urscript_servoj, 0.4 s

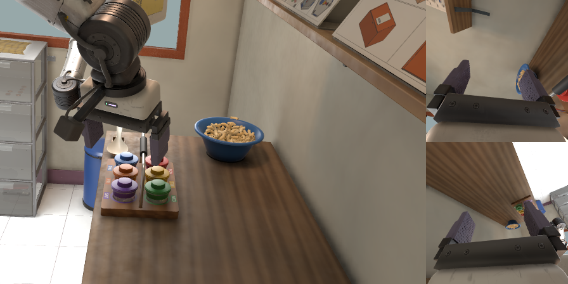R joints 46 113 -70 123 113 -60 -84, 255 -506 472, 2 31 -95, -100 7 0, 94. L joints -51 25 -59 108 -131 -98 24, -3 152 320, 92 36 13, 12 4 -99, 94. Torso joints 630. Base. Camera 503 -1142 775, -17 91 -39, 96 24 13
servoj([0.8032, 1.9799, -1.2216, 2.1450, 1.9679, -1.0502, -1.4594]) # right
rq_move(0) # right
servoj([-0.8973, 0.4372, -1.0346, 1.8880, -2.2819, -1.7063, 0.4226]) # left
rq_move(0) # left
set_torso([0.630])
set_base([0.000, 0.000, 0.0000])

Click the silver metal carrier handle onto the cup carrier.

halt
